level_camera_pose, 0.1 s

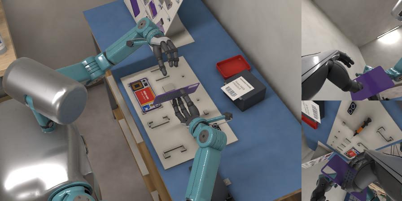R 0 1087 888, -36 -30 88, -27 94 21, 55, tips 14 12 124, 24 80 125, 6 83 125. L -33 1027 969, 21 43 -88, -42 85 32, 61, tips 15 -10 124, 24 -86 125, 7 -86 125. Base. Camera 1305, -7 78 63, 100 9 0
R500772472464470588473594521055t500500500i500500500m500500500 L492757492521543412458585532061t500500500i500500500m500500500 B500500500

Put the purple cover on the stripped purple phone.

R501770472478460589461587529040t503526495i499488498m499487497 L493760486521543412458585532061t500503500i500501500m500499500
